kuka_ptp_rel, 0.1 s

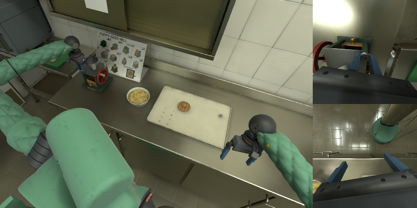R joints 105 79 -92 133 -65 107 -145, 469 -387 270, -29 0 -96, -36 92 11, 110. L joints 31 91 -31 103 -89 89 -168, 605 712 160, 0 0 -100, 1 100 0, 25. Torso joints 667. Base. Camera 35 -197 999, 55 28 -79, 51 -86 5

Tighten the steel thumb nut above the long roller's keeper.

L: PTP_REL {A1 -0.09, A2 0.01, A3 0.08, A4 0.01, A5 -0.02, A6 -0.03, A7 10.46}
L: GRIP(40.4)
